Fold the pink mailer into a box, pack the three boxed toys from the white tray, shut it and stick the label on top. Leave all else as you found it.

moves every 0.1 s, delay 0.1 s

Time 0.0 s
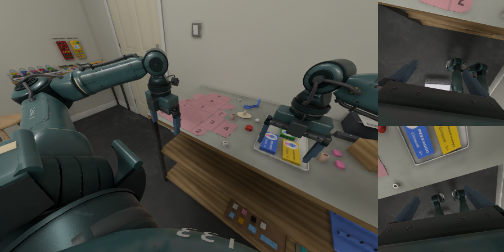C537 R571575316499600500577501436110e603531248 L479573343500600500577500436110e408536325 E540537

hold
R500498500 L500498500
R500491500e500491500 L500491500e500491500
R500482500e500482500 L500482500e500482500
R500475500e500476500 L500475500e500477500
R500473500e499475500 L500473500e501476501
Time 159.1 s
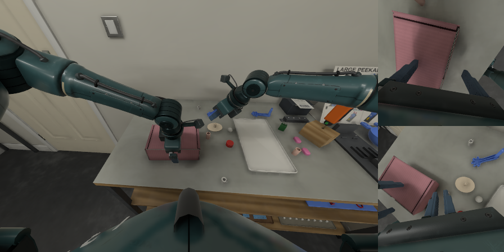C543 R527585353460583538569500572023e612528289 L487598329500596528502528404099e420514303 E500543

R512494484513494489500 L490478507496488496460
R514495484513494489500 L490487507495484495460
R514495483513494489500e511494485 L489493507494482495460e489499495
R514496483513494489500 L487495507494482495460
R513496483513495489500 L487495508494483495460
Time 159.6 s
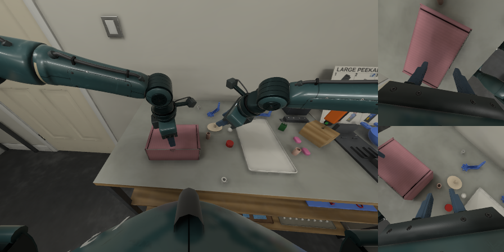C543 R534581344471579555557469576040e618525281 L482589332502598519528518406054e413512299 E500543

R513496483513495489500 L487495509494483495460
R513495483513494489500 L488495509494482495460
R513495483512494489500 L488495508494482495500
R512494483511494490500 L487495508495483494500
R511495484509495490500 L487495509495482494500e489502494
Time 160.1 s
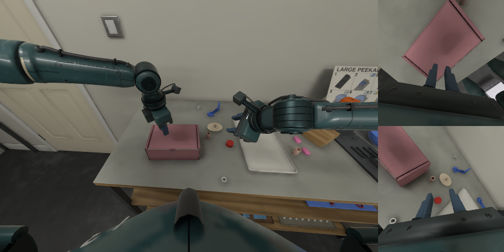C543 R541579335479569570540441570040e624527273 L475587336507599510558504419009e406515297 E500543

R507497490505497494500 L487495508494482495500e491501495
R503499496 L488495509494483495500e492502496
L488495509494483495500
L488495509494483495500
L488494509494482494500
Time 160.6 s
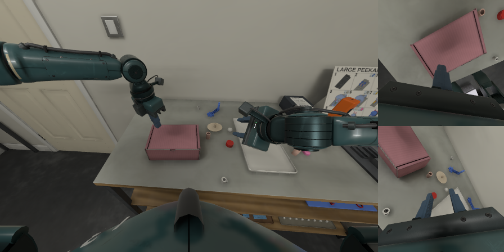C543 R544578331481566573533434568040e626528270 L468584340515599503581490442000e402516294 E500543

L488495508495483495500
L492497505497490497500
hold
hold
L500500500500500500500
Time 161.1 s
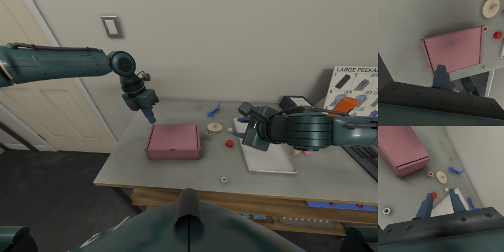C543 R544578331481566573533434568040e626528271 L464582343521598500589481459000e399518293 E500543

L500498500
L500490500
L500483500
L500486500
hold
hold
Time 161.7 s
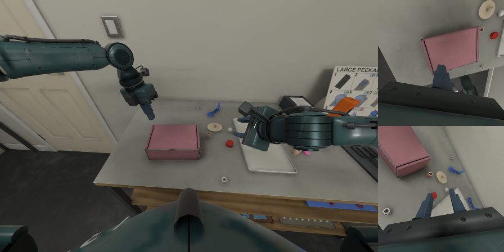C543 R544578331481566573533434568040e626528271 L464577343521598500589481459000e399516292 E500543

hold
B499498504
B496493515
B493485532
B490477548
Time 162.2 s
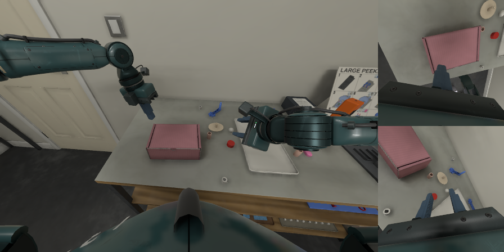C543 R544578331481566573533434568040e626528270 L464578343521598500589481459000e399516292 E500543

B488472560
B487468568
B487467571
B487467569
B488471563
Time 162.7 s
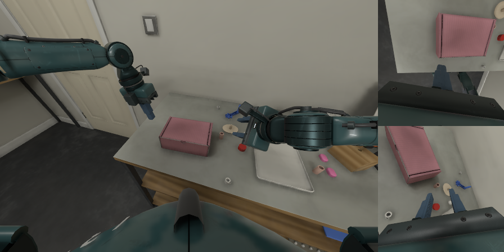C543 R544578331481566573533434568040e626528271 L464577343521598500589481459000e399516292 E500543

B489475553
B492482539
B496490522
hold
hold
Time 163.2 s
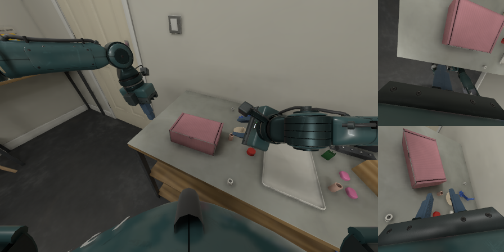C543 R544578331481566573533434568040e626528271 L464577343521598501589481459000e399516292 E500543

hold
hold
hold
R524504503498505495500
R547507505496511490500
R559509505495514488500
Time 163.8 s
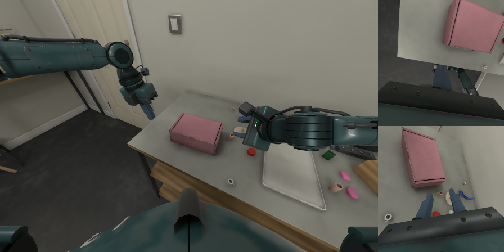C543 R550579332488568573534434567040e628529266 L464577343521598500589481459000e399516292 E500543

R559509505496514487500
R558508506496514487500e507504483
R559508506495514487500e506503485
R558507505495514487500e506505487
R557508504495514487500e504505491
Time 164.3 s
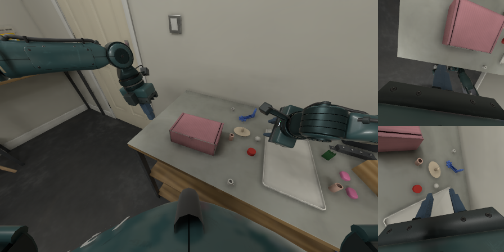C543 R582583335522573565535432564040e632532257 L464577343521598500589481459000e399516292 E500543

R558507504496514487500e503502492
R557507504496513487500e502502494
R558506504495514487500e503507496
R558506504495514488500
R557507504496514488500
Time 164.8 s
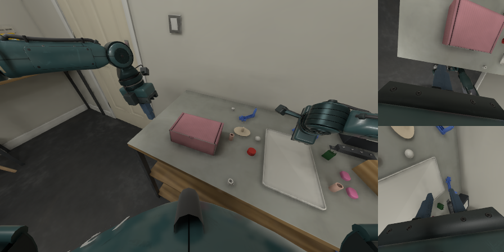C543 R612586337553569550535429562040e633535254 L464577343521598500589481459000e399516292 E500543

R557506504496514487500
R556505503495513487500
R556505503496513487500
R556506503496513487500
R556505503496514487500
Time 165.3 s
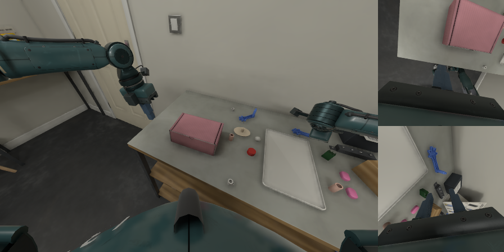C543 R643590338577557528533426559040e632536259 L464578343521598500589481459000e399516292 E500543

R555505503495514488500
R555504503495513488500
R551504503496512488500
R546504503497511489500
R537503503497509491500
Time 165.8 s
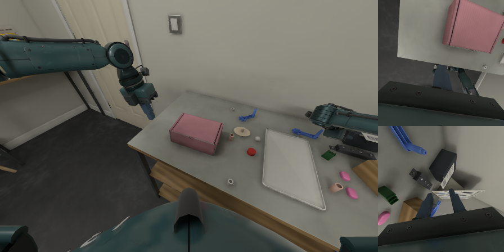C543 R671592339592540503531424558040e627539270 L464578343521598500589481459000e399516292 E500543

R529502503498507493500
R516502502
R505501501500501499500
hold
hold
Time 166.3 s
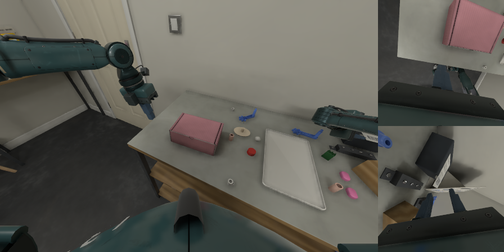C543 R681593340595532494529423557040e624542276 L464577343521598500589481459000e399516292 E500543

hold
hold
R513511498505500498490
R526521495509500495500
R530522495509500495500
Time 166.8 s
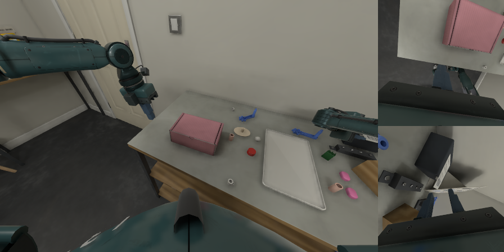C543 R686597339596529496527419552030e624545276 L464578343521598500589481459000e399516292 E500543

R525515497506500497500
R520508498503500499500
R515505499
R509503500
hold
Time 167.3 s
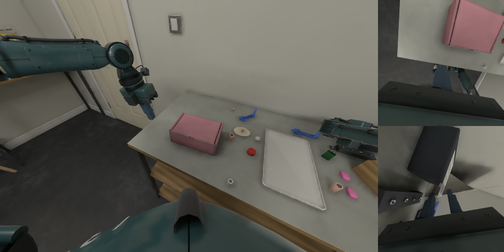C543 R696602338596527498525415547030e622549277 L464578343521598500589481459000e399516292 E500543

hold
R499500500500500500470
R500500500
hold
hold
hold
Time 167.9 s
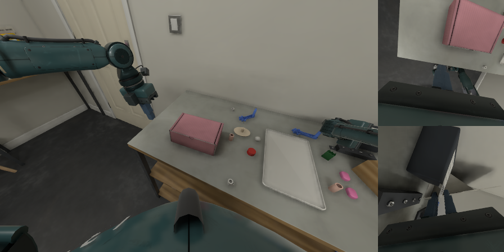C543 R696602338596527497525415547009e622549277 L464578343521598500589481459000e399516292 E500543

hold
hold
hold
hold
R497502495 L517507511499500500500
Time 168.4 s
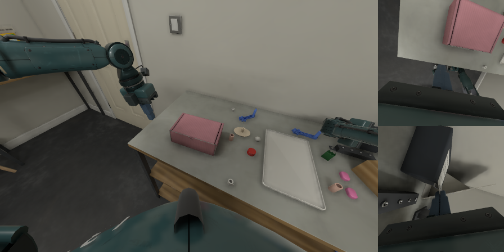C543 R697600339597524499522414545000e623549278 L464578343521598501589481459000e400516292 E500543

R495493492 L533514520497500501500
R492480487 L540517523497500501500
R491467484 L538516523497499500500
R488461481 L538517524497499500500e546512522
R482460481500499500500 L539518524e550512520
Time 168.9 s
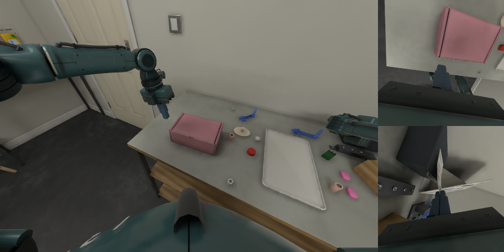C543 R693590333596527498524415547000e630541265 L480585353520598495590480461000e420522305 E500543

R469467486500494500500 L539517524498500500500
R457477493500489500500 L536516522498500500500
R449489500500486500500 L523510514
R446496504501485500500 L509504506500499500500
R443499505501484500500
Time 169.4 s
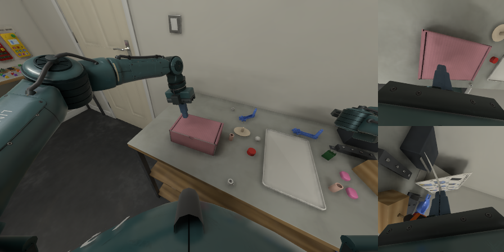C543 R673577328595527514517415550000e634540249 L496592363519598492590479462000e439529310 E500543

R443500506500484500500 L500500500500500500500
R444501506500484500500e500499500
R444500506500484500500e499498504
R443501505500485500500e499498507
R443501505500485500500e498498512 Le501500500
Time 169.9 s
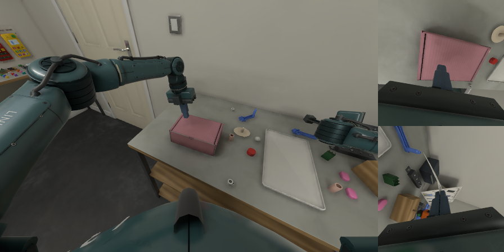C543 R644578331587527541502415552000e635540249 L496593364519598492590479462000e439529310 E500543

R444500505501484500500e496497514
R443499505501484500500
R443500504500485500500
R443500505500484500500
R444500505500484500500
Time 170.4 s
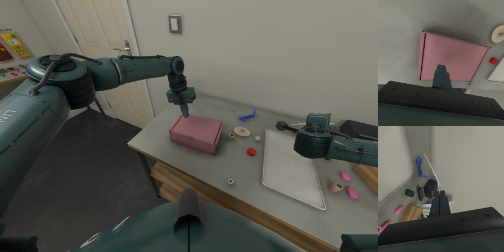C543 R613577334572526564487414550000e632538259 L496592363519598492590479462000e439528310 E500543

R444500504500485500500e486495533
R443499504500485500500e483494536
R443499504500484500500e481495535
R443500504501484501500 L500499500
R443500504501485501500
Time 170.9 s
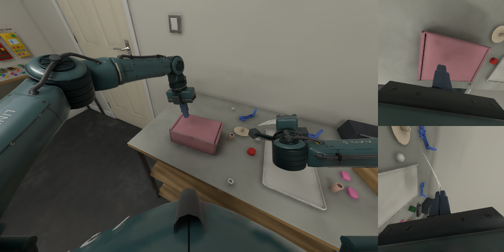C543 R583577336551526582473414544000e623536277 L496592363519598492590479462000e439528310 E500543

R443500504500485500500
R442499504500484500500e470500533
R442499503500484500500e470498531
R443500503500484500500e468499528
R443500503500484500500e467501525
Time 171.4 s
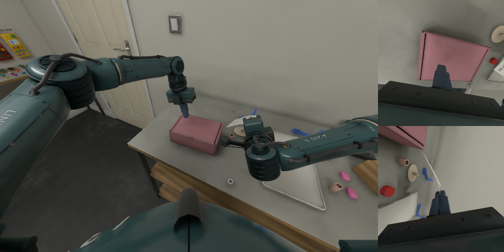C543 R552576338526526593463414535000e607537295 L496592363519598492590479462000e439528310 E500543

R442500503501484500500e465500524
R442500503501484500500
R444501504500484500500
R454505512500487500500
R466508520500491501500
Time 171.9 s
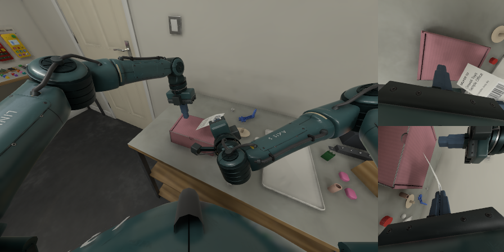C543 R522578339499525597455414522000e591539305 L496593364519598492590479462000e439529310 E500543

R481510525e491501504
R494510524e497501501
R500507515
hold
hold
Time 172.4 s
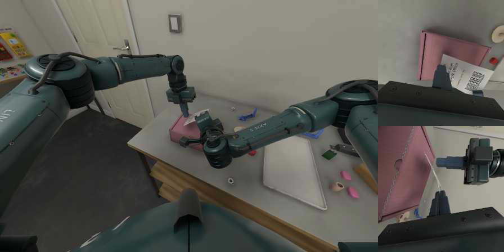C543 R515580349494525597454413520000e588538306 L496591363519598492590479462000e439528310 E500543

R501500500
hold
hold
L500500501
hold
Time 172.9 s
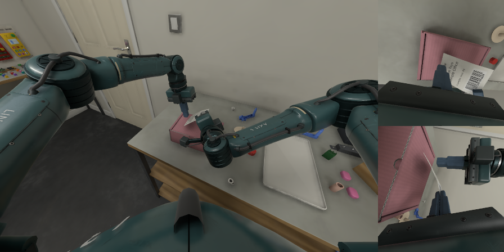C543 R515580350494525597454413520000e588538306 L496591364519598492590479462000e440528310 E500543

hold
hold
R505513500501499501500
R509525500502499503500
R511527499502500505500
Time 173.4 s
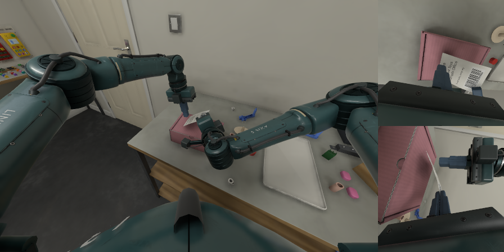C543 R517585350493524597456412518000e590541305 L496591364519598492590479462000e440528310 E500543

R509522498502500505500e506513497 L501501500
R508517497502500505500 L509508497
R506514497502500505500 L518515493
R505511498501500504500 L519518492500499500500
R504509498501500503500 L515516495
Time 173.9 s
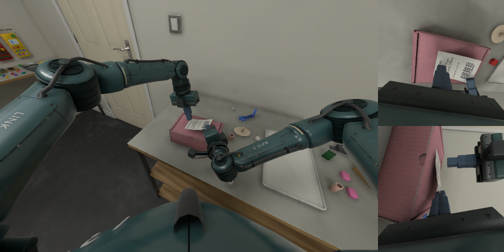C543 R521595348491520598464408515000e592549303 L502597362519598492590479462000e443531311 E500543

R502504499501500502500 L508515497
R501502500 L504514498
L502511499
L501510500
L501510500
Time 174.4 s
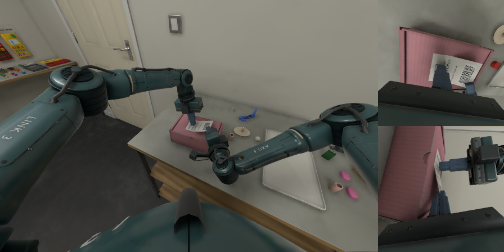C543 R522596349491518598465407514000e593550303 L504601361520598493590479463000e444534311 E500543

R500500500499500500511
R500499500
R500498500
R501498500
R501499499
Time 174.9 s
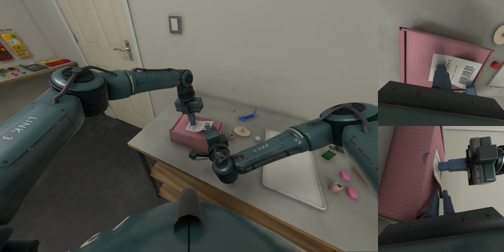C543 R521595348491519598465407515011e593549303 L504602361519598493590479463000e445534311 E500543

R502498491
R502496483
R503491475e502499499
R503487470 L501507499499500501528
R503481465e505507496 L505499497501500506500
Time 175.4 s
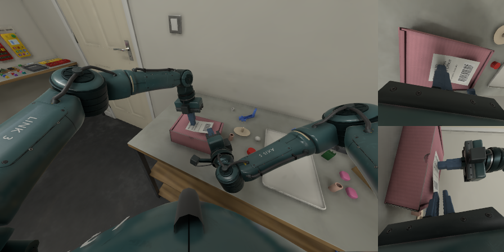C543 R523591338491519598465407515011e594549303 L504601362519598493591480463000e445534311 E500543

R503477465501500500500e506511495 L509490495504501511500
R504478471506500501500e502514496 L514488493504501510500
R502481478512500501500e498517498 L514493494503500506500
R501484483514500500500e497520497 L513499494502500504500
R501485485513500500500e497518497 L514500494501500504500
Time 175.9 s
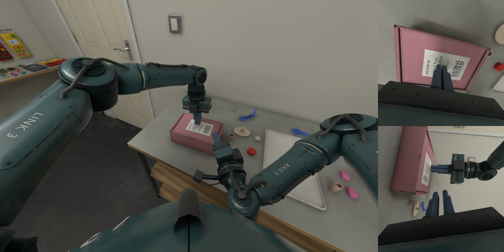C543 R524581323490506599466406503011e595558300 L511598358505600498592495462011e454529310 E500543

R502491490508500500500e498512497 L515502493501500504500
L514506494502500504500
R500499500 L509510496
L504512498
L501512500
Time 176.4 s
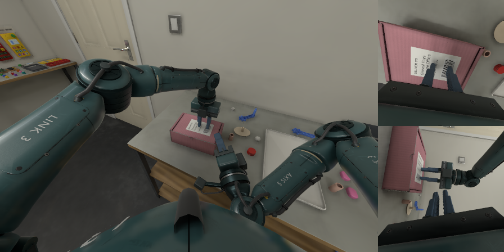C543 R524578321490499600466406496011e595560299 L516601356500600500592500462028e460531309 E500543

L500511500
hold
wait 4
R500501502
R500502503
R500502504
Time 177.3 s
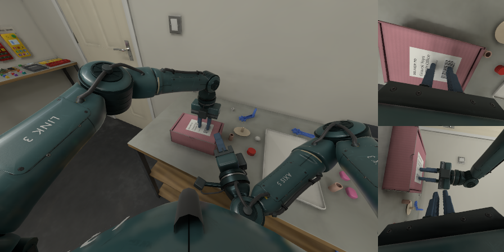C543 R524579321490499600466406496011e595560300 L516602356500600501592501462028e461531309 E500543

hold
hold
hold
R500500501500500500540 L495492501498500500540e497493500
R500500501500500500540 L488474503498500500540e488482499
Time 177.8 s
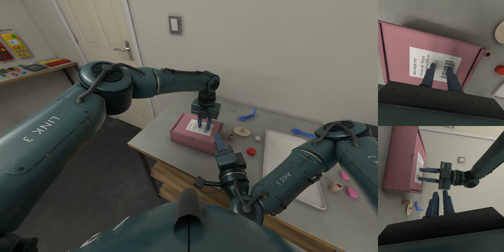C543 R524579321490499600466406496015e595560300 L516601356499600500592501462033e460530309 E500543

R500500500500500500540 L473466506500500499540e474476501
R500500499500500500540 L460473506500500499538e463479501
R500500500500500500533 L453481508e460484500
R500500501 L452483509e461487498
L452484508e463489496
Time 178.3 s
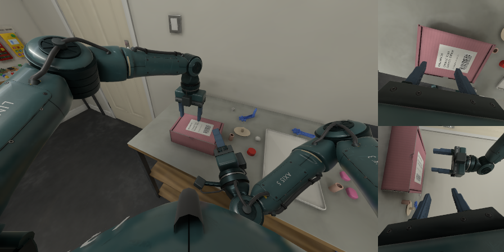C543 R524579321490499600466406496060e595560299 L496587359500600500592500462078e442520309 E500543

L452484508e465491495
L452485509e467492493
L452485509e469493492
L452485508e471494491
L456485508e476495492
